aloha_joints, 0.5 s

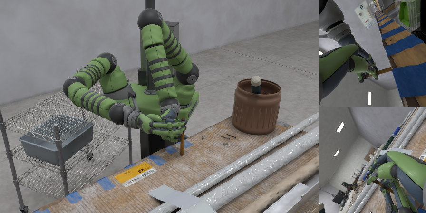R joints -3 89 73 62 -5 4 3, 689 387 1198, -28 96 1, 96 28 7, 8, tips 18 33 147, 24 56 144, 7 55 145. L joints -47 49 -65 129 12 -72 -64, 685 383 1146, 62 78 3, -77 61 -18, 6, tips 14 -30 146, 22 -49 144, 6 -52 144. Torso joints 504. Camera 1561 626 1703, -84 -31 -44, -34 94 0
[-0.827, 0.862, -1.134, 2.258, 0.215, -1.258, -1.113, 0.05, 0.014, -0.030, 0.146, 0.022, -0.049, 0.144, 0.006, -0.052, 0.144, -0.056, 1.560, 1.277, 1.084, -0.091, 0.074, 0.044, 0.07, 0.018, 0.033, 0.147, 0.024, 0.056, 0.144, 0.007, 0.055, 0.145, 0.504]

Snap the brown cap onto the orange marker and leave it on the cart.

[-0.828, 0.860, -1.135, 2.257, 0.213, -1.250, -1.113, 0.00, 0.017, -0.047, 0.145, 0.021, -0.040, 0.139, 0.006, -0.045, 0.140, -0.058, 1.560, 1.263, 1.079, -0.089, 0.077, 0.047, 0.00, 0.018, 0.067, 0.140, 0.019, 0.034, 0.133, 0.006, 0.041, 0.137, 0.503]
